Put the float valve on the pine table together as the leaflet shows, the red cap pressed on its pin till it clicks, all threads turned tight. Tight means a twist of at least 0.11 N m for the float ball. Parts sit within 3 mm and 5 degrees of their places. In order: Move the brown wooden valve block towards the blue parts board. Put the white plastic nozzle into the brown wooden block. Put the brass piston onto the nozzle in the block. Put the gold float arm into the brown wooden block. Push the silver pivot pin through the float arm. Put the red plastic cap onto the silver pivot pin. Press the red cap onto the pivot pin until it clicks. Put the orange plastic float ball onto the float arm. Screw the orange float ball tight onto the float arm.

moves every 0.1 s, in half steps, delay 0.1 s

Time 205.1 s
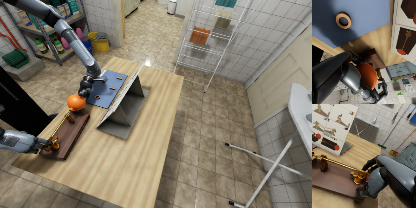C551 R398654303507596525595501469032t517513624i526579625m506544575r487540567e282605289 L415656364497478402553417517096t517512622i529394623m506393625r482393621e371589457

L490504490502488607500t500499500i499506501m500502500r500503500
L491500495506492586500t500493501i499509501m500508500r501508500
L494500499507498562500t500490502i499508501m500511500r501511500
L497500500505500535500t500492501i500505500m500505500r500504500
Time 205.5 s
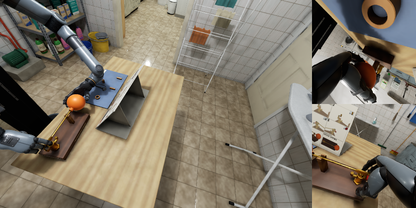C551 R398654303507596525595501470032t517513624i526579625m506544575r487540567e282605289 L414657363517487402592466520089t517507623i528402625m506399624r483400621e375591452

Ri500500499 Lt500497501i500501500m500501500r500504500
Lt500496501i500502501r500505500
Lt500491501i500505501m500503500
L500500500499500496500t500486501i499508501m500505500
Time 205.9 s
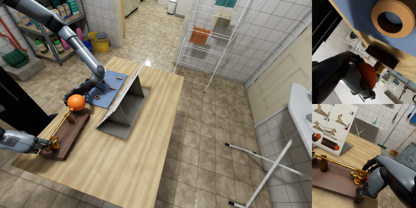C551 R398654303507596525595501470032t517513624i527579624m506544575r487540567e282605289 L414657363517489402593470520084t517503624i528404625m506400624r483406621e375591451

L502500499495500475500
L503500497491500448500i499508501m500506501
Ri500500501 L504498499486500423500t500489501i500507501e480500516
L506496498483500403500t501491501i500506501m500505501
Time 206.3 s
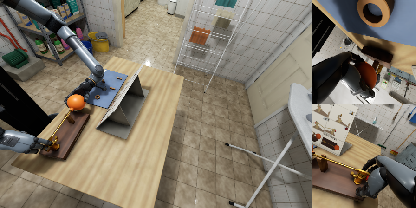C551 R398654303507596525595501470032t517513624i527580624m506544575r487540567e282605289 L415656362511477403578441522083t516502624i528405625m506401625r483406621e372592453

L507494499482500393500
L506494498482500393500t500492501i500505500
L504492499481498394500
L503490500479498393500m500504500
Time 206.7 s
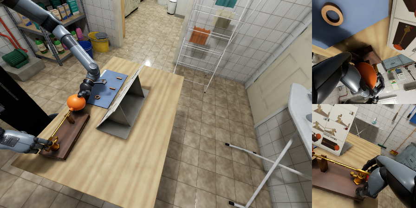C551 R398654303507596525595501470032t517513624i527580625m506544575r487540567e282605289 L415655362485465408513407534083t517502624i528405625m506401625r483406621e363595455

L500490500481498392500i500505501
L499490498481498394500t500493501i500504501e452526480
L497490500481500394500t500494501m500503500e455528470
L496490501481500392500t500495501e456532459
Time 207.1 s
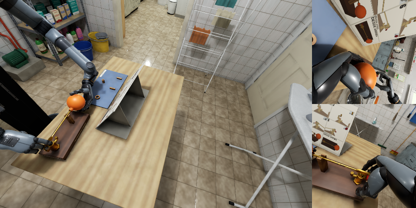C551 R398654303507596525595501470032t517513624i527580625m506544575r487540567e282605289 L415653362459475412443432546083t517502624i528405625m506400624r483406621e352601450

L491492502481500392500t500494501e463532452
L491492502479500393500t500492501i500505501m500504501e475528448
L490494500481500394500t500491501i500506501m500505501e489524449
L488496502482500393500t500490501
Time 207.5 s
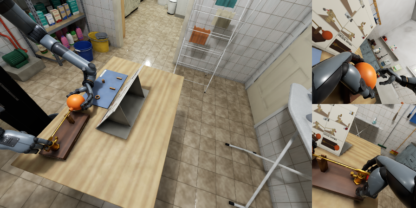C551 R398654303507596525595501470032t517513624i527580625m506544575r487540567e282605289 L413652363449502414414501551083t517502624i528405625m506400625r483406621e346607440

L488500502481502392500t500489501i500507501m500506500
L488502502481502392500t500488501i500508501
L488502502481502392500r500502500
L490504500482500393500t501489501i500507501
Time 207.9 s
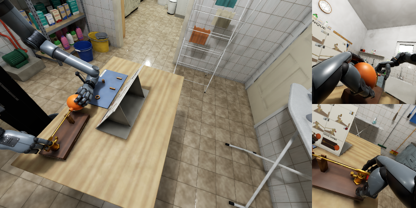C551 R398654303507596525595501469032t517513624i527580625m506544575r487540567e282605289 L411653363461527412444569546082t516501624i528405625m506400624r483406621e349610431

L491506502482500393500t501490501
L493508501482500393500e533500486
L496508501482502393500t502490501i500506500m500505500
L497508500482502393500t502491501i500505500
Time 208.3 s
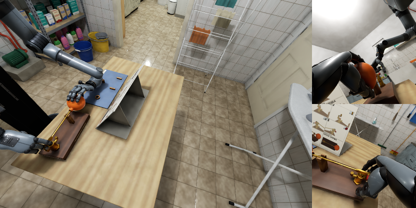C551 R398654303507596525595501469032t517513624i527580625m506544575r487540567e282605289 L411655363488536407514593534083t516502624i528405625m506401624r483406621e355610427

L500510500481500392500
L500510500483500395500t501492501i500504501m500503501
L503508500486500413500t500494501i500503501
L503504500488500438500t500496501i500502501m500502501r500501500
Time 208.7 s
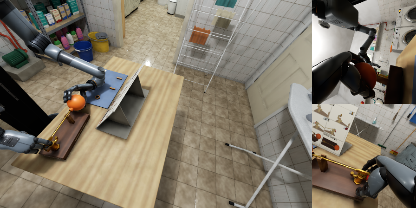C551 R398654303507596525595501470032t517513624i527580625m506544575r487540567e282605289 L412657363511523403576561523083t517502624i528405625m506400625r483406621e356610425

L502502499493500467500t500498500i500501500m500501500
Ri500499500 L500502500498500494500t500499500i500500499m500500499r500499500
L500498500502502524500t500501500i500499499m500499499r500498500
L500496500508502553500t500501500i500498500m500498500r500497500
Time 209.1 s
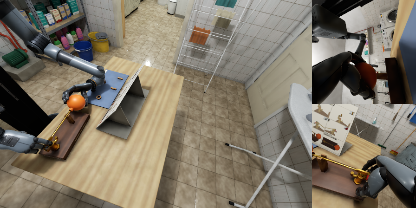C551 R398654303507596525595501470032t517513624i527580625m506544575r487540567e282605289 L412657363512522403580556523085t517504623i528404624m506400624r483406621e356610425

L498492501511500579500t500502500i500497500m500497500r500497500e505498506
L498490501516500598500t500505499i501494500m500495500r499494500
L498490501517500605500t500508498i501491499m500494500r499493500
L502490499517500605500i501493499m500496500r499493500
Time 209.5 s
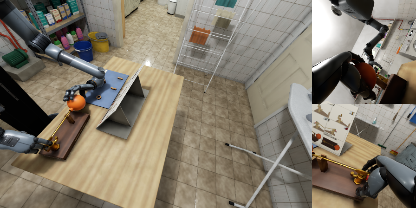C551 R398654303507596525595501470032t517513624i526579625m506544575r487540567e282605289 L411656363492535407527591532096t517508623i529397624m506395624r483400621e355610426

L504490499518500607500r499494500
L504492499518500607500t500502500
L504494499518500607500
L507494499518500607500r500499500
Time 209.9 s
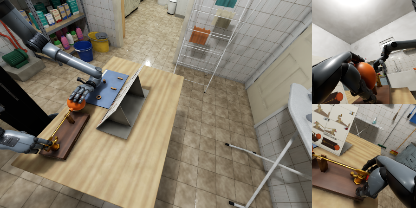C551 R398654303507596525595501470032t517513624i526579625m506544575r487540567e282605289 L411654363464530412455577545096t517513622i529394623m506393624r482393621e350610429

L507496499518500607500e475492536
L507498499518498607500
L508500501517494605500
L508502504518490604500
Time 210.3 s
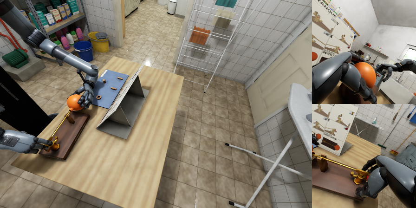C551 R398654303507596525595501470032t517513624i526579625m506544575r487540567e282605289 L412652363450506413415514550096t517513622i529394623m506393624r482393621e345608437

L505504509523482603500e472470567
L505504512526474601500e478456583
L503504510527478599500e507446587
L504502507526486601500
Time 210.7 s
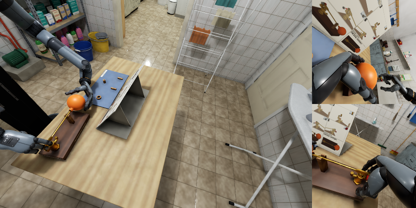C551 R398654303507596525595501470032t517513624i526579625m506544575r487540567e282605289 L414653365467490406426441533096t517513622i529394623m506393624r482393621e343599454

L505504503524492605500
L506508501521498604500
L506508498518500607500
L503510497515500609500
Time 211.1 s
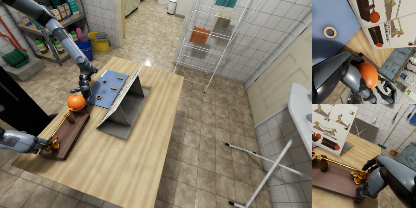C551 R398654303507596525595501469032t517513624i526579625m506544575r487540567e282605289 L416654365480484403491402518096t517513622i529394623m506393624r482393621e361588463

L498510494505498610500
L493510488495492610500
L491508486495488610500
L491504489501488608500t500499500i500501500m500502500r500501500
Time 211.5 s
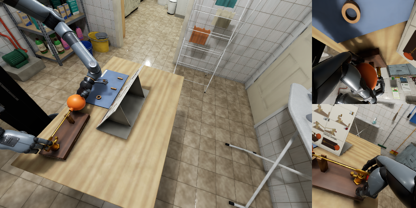C551 R398654303507596525595501469032t517513624i526579625m506544575r487540567e282605289 L415656363504477403566428519096t517513622i529394623m506393624r482393621e371591455

L491502495507492590500t500494501i499506501m500507500r501507500
L493500498507498569500t500492502i499509502m500506501
L496498498505500540500t500492502i500506501m500506500r501509500
Lt500494501i500504500r500501500
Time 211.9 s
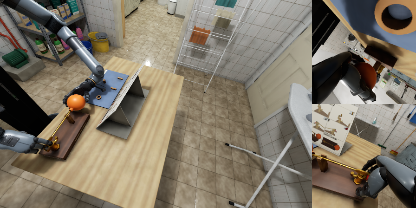C551 R398654303507596525595501469032t517513624i526579625m506544575r487540567e282605289 L414657362517488402593470520089t517506624i528402625m506399625r483400621e374592451

L500500500501500502500t500497500i500503500m500504500r500504500
Lt500498500i500501500m500501500r500504500
Lt500493501i500503501m500502500
Lt500488502i500505501m500504500
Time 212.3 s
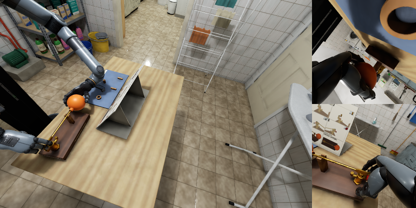C551 R398654303507596525595501470032t517513624i526579625m506544575r487540567e282605289 L414657362517489402594471520085t517503624i528403625m506400624r483405621e374592451

Ri500499499 L501500502496500480500t500488502i500506501
L503500500493500454500t500488501i500507501m500506500r500502500
L504500499489500426500t501488501
L507498499484500405500e473502517
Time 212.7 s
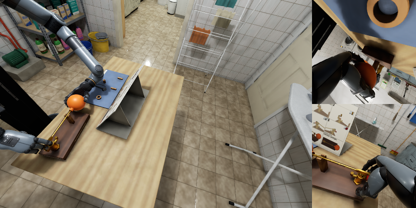C551 R398654303507596525595501470032t517513624i526579624m506544575r487540567e282605289 L415656362512479403579443522083t516502624i528404625m506400624r483406621e371592453

L507496499482500396500
Ri500500501 L507494499482500393500
Ri500499501 L504492499482500393500
L503492500482500393500
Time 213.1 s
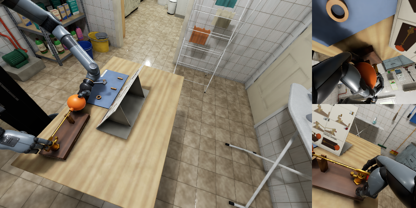C551 R398654303507596525595501470032t517513624i527580625m506544575r487540567e282605289 L415655362487465407516407533083t517501624i528404625m506400624r483406621e362595455

Ri500499500 L500490500482500393500
L500490500481500392500
L498490501481500392500
L496490501481500394500e461528462
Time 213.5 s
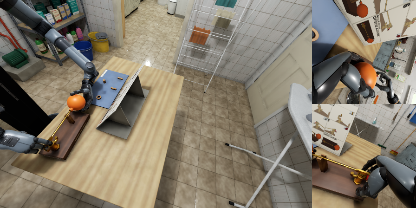C551 R398654303507596525595501470032t517513624i526579625m506544575r487540567e282605289 L415653362460475412445429545083t517501624i528404625m506400624r483406621e351601450

L494492502481500394500e470526457
L491492502479500393500e478526451
L491494502479502393500
Ri500499499 L490496503481502392500
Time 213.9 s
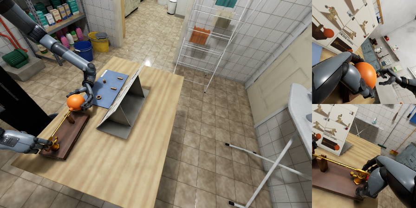C551 R398654303507596525595501470032t517513624i526579625m506544575r487540567e282605289 L413652362449500414414497551083t517501624i528404625m506400624r483406621e346607440

L490498503482502393500
L490500503481502392500
L490502503482502393500
L490504503482502393500
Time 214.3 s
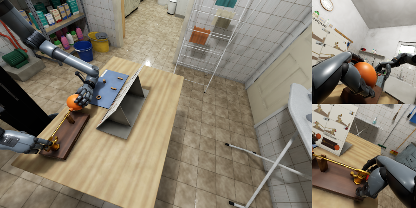C551 R398654303507596525595502469032t517513624i526579624m506544575r487540567e282605289 L411653363460527412442567547083t517501624i528404625m506400624r483406621e348610430

L493506504482502393500e532502482
Ri500499501 L493508504482502393500e532500489
L494508502482500393500e527498488
L497508503482500393500e522498489
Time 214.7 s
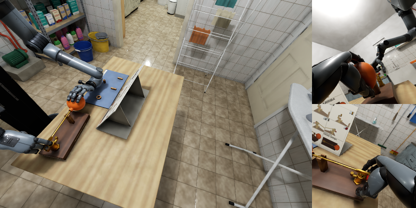C551 R398654303507596526595501469032t517513624i526579625m506544575r487540567e282605289 L411655363487536408511593535083t516501624i528404625m506400624r483406621e354610427

L498508501482502393500e516498494
L500508500483502395500e510500497
L501508502485500409500e503500500
L501506502487500431500t500490501i500506501m500506501
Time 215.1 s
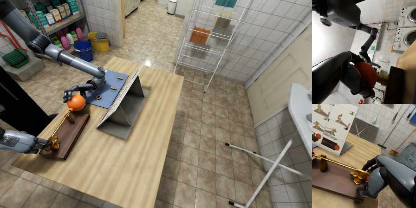C551 R398654303507596525595501469032t517513624i526579625m506544575r487540567e282605289 L412657363510524404574563524083t517501624i528404625m506400624r483406621e356610426

L501504502493500459500t500496500i500503500m500503500r500501500
L501502502498502488500t499500500i500499500m500499500r500499500
Ri500499499 L500500503501502520500t500501500i500498500m500498500r500498500
L500496503507500549500i500498500m500498500r500497500
